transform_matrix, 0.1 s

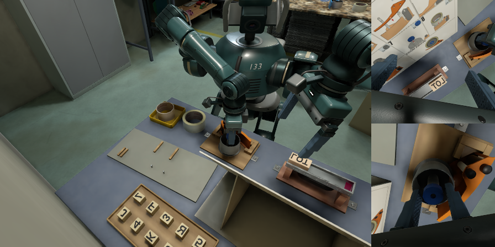R 360 69 929, 0 0 -100, -91 -40 0, 38. L 462 245 1128, 14 -22 -96, -84 -55 0, 110. Base. Camera 869 229 1513, -59 -40 -70, -49 87 -7
right matrix: 0.404 -0.915 -0.004 0.360 -0.915 -0.404 0.005 0.069 -0.006 0.002 -1.000 0.929; gripper: 0.038
left matrix: 0.530 -0.835 0.144 0.462 -0.805 -0.550 -0.223 0.245 0.266 0.003 -0.964 1.128; gripper: 0.110
base: 0.000 0.000 0.000

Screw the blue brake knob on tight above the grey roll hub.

right matrix: 0.766 -0.643 -0.005 0.360 -0.643 -0.766 0.002 0.070 -0.005 0.002 -1.000 0.928
left matrix: 0.530 -0.835 0.144 0.462 -0.805 -0.550 -0.223 0.244 0.266 0.003 -0.964 1.128
